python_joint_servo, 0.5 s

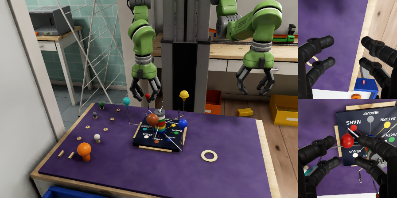R joints -17 -7 33 86 122 145 53, 446 -86 937, 0 0 -100, 6 100 0, 31, tips 18 -24 146, 18 23 146, -18 19 145, -18 -19 145. L joints 18 -23 55 85 112 157 10, 406 304 984, 0 0 -100, -11 99 0, 38, tips 19 27 146, 18 -27 146, -18 -27 146, -18 27 146. Torso joints 827. Base. Camera 1203 155 1408, -82 -25 -52, -26 96 -6
right.servo_j([-0.296, -0.131, 0.580, 1.498, 2.132, 2.531, 0.921])
right.gripper.move(0.031)
right.move_thumb(0.018, -0.024, 0.146)
right.move_index(0.018, 0.023, 0.146)
right.move_middle(-0.018, 0.019, 0.145)
right.move_ring(-0.018, -0.019, 0.145)
left.servo_j([0.316, -0.407, 0.958, 1.477, 1.956, 2.741, 0.178])
left.gripper.move(0.038)
left.move_thumb(0.019, 0.027, 0.146)
left.move_index(0.018, -0.027, 0.146)
left.move_middle(-0.018, -0.027, 0.146)
left.move_ring(-0.018, 0.027, 0.146)
torso.move(0.827)
base.move(0.000, 0.000, 0.000)

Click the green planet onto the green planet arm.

right.servo_j([-0.262, -0.207, 0.730, 1.485, 2.014, 2.676, 0.769])
right.move_thumb(0.018, -0.023, 0.146)
right.move_index(0.018, 0.023, 0.147)
right.move_middle(-0.018, 0.023, 0.146)
right.move_ring(-0.018, -0.022, 0.146)
left.servo_j([0.315, -0.409, 0.958, 1.478, 1.956, 2.741, 0.179])
left.move_middle(-0.018, -0.026, 0.146)
